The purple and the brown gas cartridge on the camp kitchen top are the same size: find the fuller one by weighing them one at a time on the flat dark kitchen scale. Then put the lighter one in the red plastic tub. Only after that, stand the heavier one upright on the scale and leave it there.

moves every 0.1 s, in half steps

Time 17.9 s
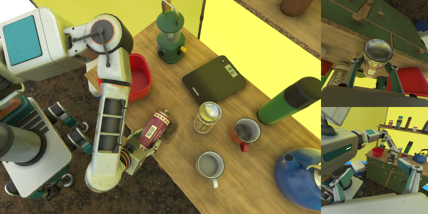C570 R360588184542529586590470467144e284637139 L475676280532582547417500556066e460596329

L507478509491492496490
L515458521480482492500
L530440544459462484500
L545434565442444477500
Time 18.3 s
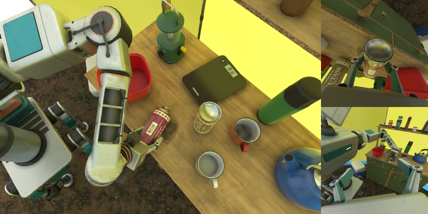C570 R360588184541529586590470467144e285637139 L477671283531585542413508549066e459596337

L562436583428430469500
L575438594422424465500
L585438600419420461500
L594434604417420459500
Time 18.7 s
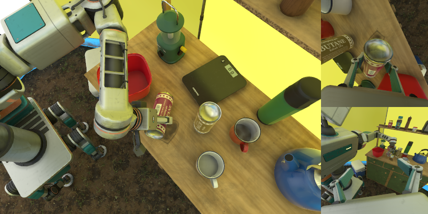C570 R360588184542529586590470467144e284637139 L486663294533592521406531511066e448605367

L604432606419420459500
L610428604419420459500e397584603
L616426598419422459500e410586576
L621426591417424461500e423588553
